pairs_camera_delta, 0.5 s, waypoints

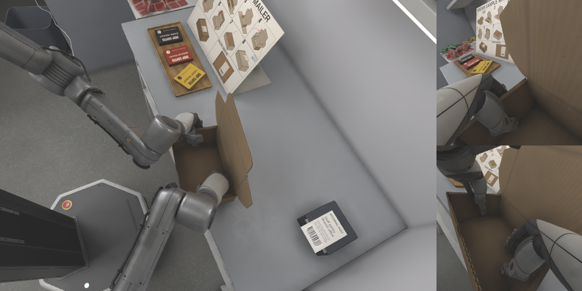R -39 130 821, -26 29 92, 66 -64 39, 29, tips 15 28 134, 25 74 135, 6 74 135, -12 75 131. L -68 -27 883, 24 49 84, -9 87 -48, 25, tips 15 -27 134, 24 -71 135, 7 -67 134, -11 -68 131. Base. Camera 1622, 10 -41 -90

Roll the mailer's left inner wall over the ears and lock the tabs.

R: position x=-7 y=+11 z=+14 rotation rx=-1.2 ry=-2.2 rz=+0.9 grip=+4 thumb thumb_x=+0 thumb_y=+0 thumb_z=+0 index index_x=+0 index_y=-1 index_z=+0 middle middle_x=-1 middle_y=+7 middle_z=+5 ring ring_x=+0 ring_y=+2 ring_z=+1 | L: position x=+2 y=-5 z=+2 rotation rx=-5.0 ry=-0.6 rz=-0.2 grip=-17 thumb thumb_x=+0 thumb_y=-26 thumb_z=-8 index index_x=-1 index_y=+10 index_z=-3 middle middle_x=+0 middle_y=+4 middle_z=-1 ring ring_x=+0 ring_y=+4 ring_z=+0 | base forward=+0 left=+0 turn_left=+0.0
